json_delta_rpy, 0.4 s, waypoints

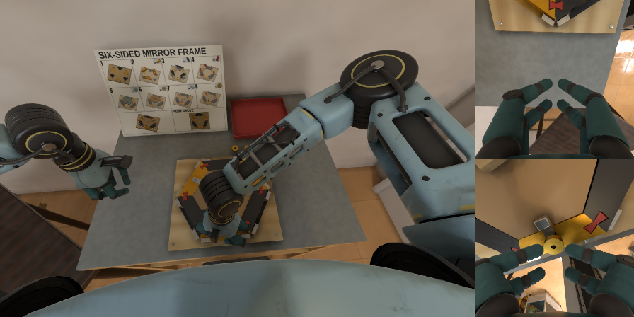R 218 29 44, -14 6 -99, -40 -92 0, 26, tips 19 -21 109, 19 21 109, -19 21 109, -19 -21 109. L 340 290 140, 0 0 -100, -100 -1 0, 7, tips 19 12 131, 19 -11 131, -19 -12 131, -19 11 131. Base. Head -5 58. Camera 122 -4 587, 53 -5 -85, -9 -100 0

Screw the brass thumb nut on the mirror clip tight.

{"right": {"position": {"x": -0.3, "y": 0.4, "z": -4.5}, "rotation": {"roll": 0.0, "pitch": -0.1, "yaw": -0.1}, "grip": 0.14, "thumb": {"thumb_x": 0.0, "thumb_y": 5.0, "thumb_z": 0.0}, "index": {"index_x": 0.0, "index_y": -5.0, "index_z": 0.0}, "middle": {"middle_x": 0.0, "middle_y": -5.0, "middle_z": 0.0}, "ring": {"ring_x": 0.0, "ring_y": 5.0, "ring_z": 0.0}}, "left": {"position": {"x": 0.1, "y": -0.1, "z": 0.0}, "grip": 0.07, "thumb": {"thumb_x": 0.0, "thumb_y": -0.9, "thumb_z": -0.9}, "index": {"index_x": 0.0, "index_y": 0.5, "index_z": -0.8}, "middle": {"middle_x": 0.0, "middle_y": -0.4, "middle_z": 0.1}, "ring": {"ring_x": 0.0, "ring_y": 0.4, "ring_z": 0.1}}, "base": {"forward": 0.1, "left": 0.1, "turn_left": 0.0}}
